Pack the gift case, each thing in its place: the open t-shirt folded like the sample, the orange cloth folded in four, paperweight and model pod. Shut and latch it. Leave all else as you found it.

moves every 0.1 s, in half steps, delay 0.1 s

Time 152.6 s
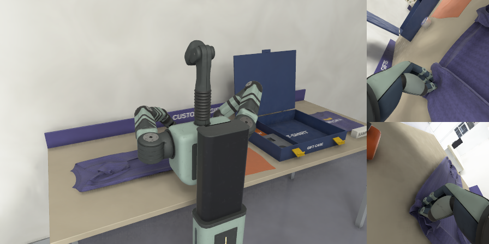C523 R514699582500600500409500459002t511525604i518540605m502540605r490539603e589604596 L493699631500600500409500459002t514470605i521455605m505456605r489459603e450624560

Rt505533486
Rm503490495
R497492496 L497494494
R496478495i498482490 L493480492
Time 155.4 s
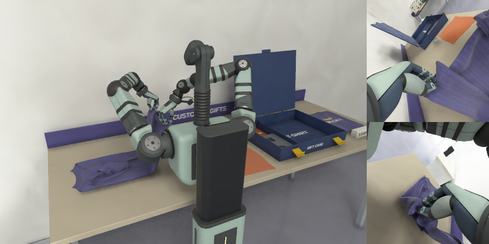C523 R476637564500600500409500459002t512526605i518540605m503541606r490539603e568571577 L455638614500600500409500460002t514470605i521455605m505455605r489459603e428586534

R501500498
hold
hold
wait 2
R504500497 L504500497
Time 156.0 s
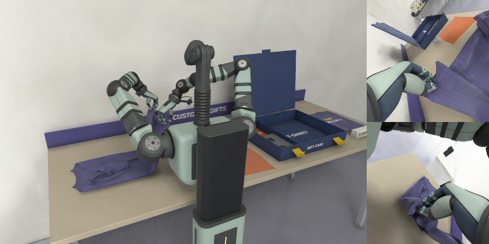C523 R476637564500600500409500459002t512526605i518540605m503541606r490539603e567571576 L454638614499600499409499460002t514470605i521455605m505455605r489459603e428585534

hold
L504498497
hold
hold
hold
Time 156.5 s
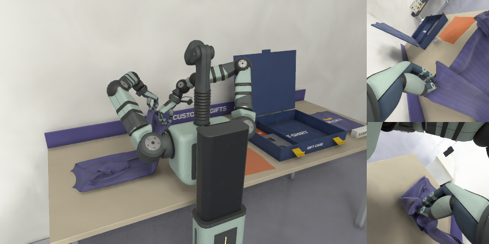C523 R476637564500600500409500459002t512526605i518540605m503541606r490539603e568571576 L455638614499600499409499460002t514470605i521455605m505455605r489459603e428585534

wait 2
B500504500
B500513500
B500526500
L492500494501500498500 B500539500
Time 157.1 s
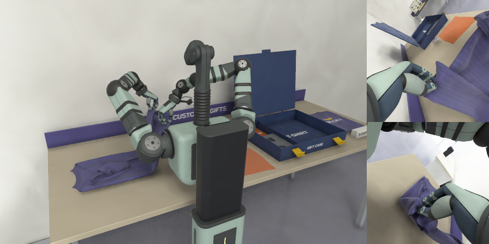C523 R476637564499600500409499459002t512526605i518540605m503541606r490539603e566571576 L454638613499600499409499460002t514470605i521455605m505455605r489459603e426585533

B500550500
B500558500
B500561500
B500562500
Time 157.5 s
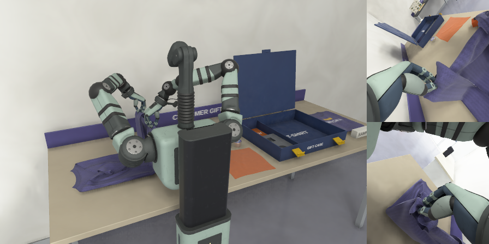C523 R457637555500600500409500459002t512526605i518540605m503541606r490539603e548571568 L435638605500600500409500460002t514470605i521455605m505455605r489459603e408585525

B500559500
B500554499
B500545500
B500535500
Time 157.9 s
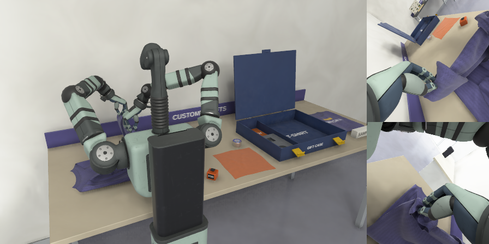C523 R434637545500600500409500459002t512526605i518540605m503541606r490539603e526571557 L412638595500600500408500460002t514470605i521455605m505455605r489459603e386585515

B500522500
hold
hold
hold
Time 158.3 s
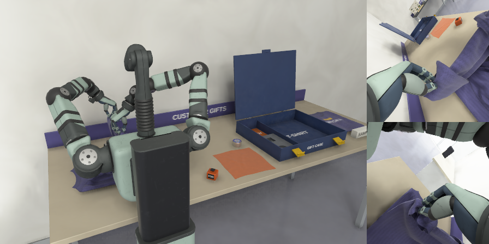C523 R424637541500600500409500459002t512526605i518540605m503541606r490539603e517571553 L402638590500600500408500460002t514470605i521455605m505455605r489459603e377585511

hold
hold
hold
hold
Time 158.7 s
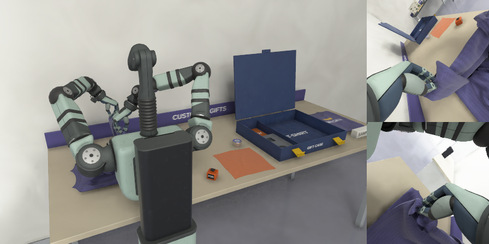C523 R426637541500600500409500459002t512526605i518540605m503541606r490539603e517571553 L404638591500600499408500460002t514470605i521455605m505455605r489459603e377585511

hold
hold
Re499508511
Re500522527
